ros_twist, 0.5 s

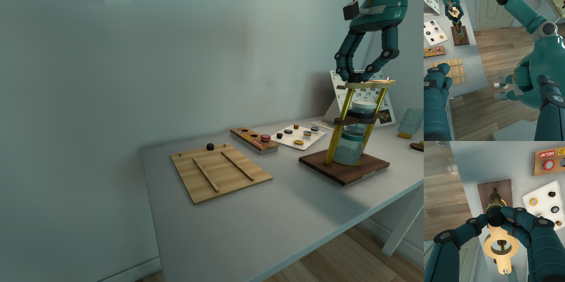R 570 -410 1031, 0 0 -100, 98 18 0, 16, tips 0 -17 145, 12 17 146, -12 16 146. L 380 85 1381, -16 -67 -72, -98 5 17, 126, tips 0 75 145, 12 -74 147, -12 -74 147. Base. Head -9 24. Camera 199 -14 1052, 90 -14 -41, -15 -99 0

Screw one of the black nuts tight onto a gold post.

right_twist: {linear: {x: 0.001, y: 0.006, z: -0.001}, angular: {x: 0.01, y: 0.00, z: -2.05}}
right_gripper: {position: 0.001}
right_thumb: {thumb_x: 0.000, thumb_y: -0.009, thumb_z: 0.004}
right_index: {index_x: 0.000, index_y: 0.006, index_z: 0.003}
right_middle: {middle_x: 0.000, middle_y: 0.008, middle_z: 0.003}
left_twist: {linear: {x: 0.000, y: 0.000, z: 0.000}, angular: {x: 0.00, y: 0.00, z: 0.00}}
left_gripper: {position: 0.126}
left_thumb: {thumb_x: 0.000, thumb_y: 0.000, thumb_z: 0.000}
left_index: {index_x: 0.000, index_y: 0.000, index_z: 0.000}
left_middle: {middle_x: 0.000, middle_y: 0.000, middle_z: 0.000}
cmd_vel: {linear: {x: 0.000, y: 0.000}, angular: {z: 0.000}}
head: {pan: 0.00, tilt: 0.00}
